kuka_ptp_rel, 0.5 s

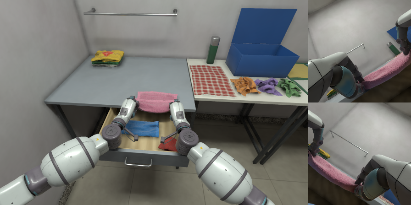R joints 56 26 -48 97 -49 -38 82, 859 -47 792, 80 10 -59, 58 8 81, 1, tips 22 46 153, 30 67 155, 6 68 154. L joints 58 40 -50 98 -50 -34 96, 861 162 794, 80 -12 -58, -58 9 -81, 2, tips 22 -46 153, 30 -67 155, 7 -71 152. Torso joints 402. Base. Head 5 40. Camera 232 7 1362, 76 6 -64, 8 -100 0

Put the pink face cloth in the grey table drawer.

R: PTP_REL {A1 2.12, A2 1.38, A3 -1.08, A4 2.32, A5 8.09, A6 -2.60, A7 -5.34}
R: GRIP(0.0)
L: PTP_REL {A1 2.51, A2 1.68, A3 -1.77, A4 2.21, A5 7.86, A6 -1.72, A7 -5.43}
L: GRIP(0.0)
L: SET_index({index_x 0.2, index_y 1.0, index_z 0.3})
L: SET_middle({middle_x 0.4, middle_y 2.2, middle_z 0.2})
